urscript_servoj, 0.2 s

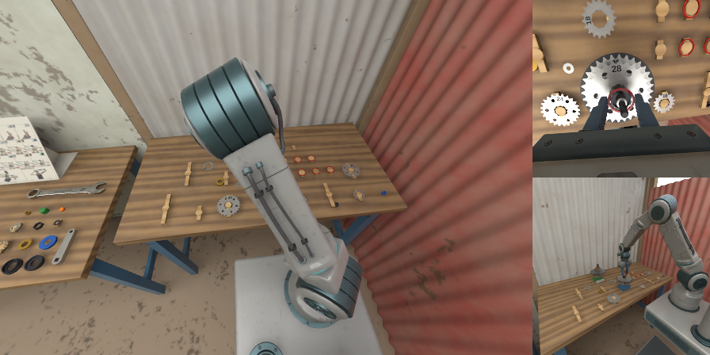R joints -53 31 -47 116 22 44 -6, 489 94 146, 2 -12 -99, 1 -99 12, 41. Torso joints 566. Base. Head -7 52. Camera -2 142 730, 61 -7 -79, -12 -99 0
servoj([-0.9293, 0.5437, -0.8169, 2.0271, 0.3906, 0.7652, -0.1129])
rq_move(161)
set_torso([0.566])
set_base([0.000, 0.000, 0.0000])
set_head([-0.1185, 0.9136])

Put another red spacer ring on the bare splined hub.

servoj([-0.8884, 0.5300, -0.7911, 2.0335, 0.4180, 0.7621, -0.1531])
rq_move(188)
set_base([0.000, 0.000, -0.0003])
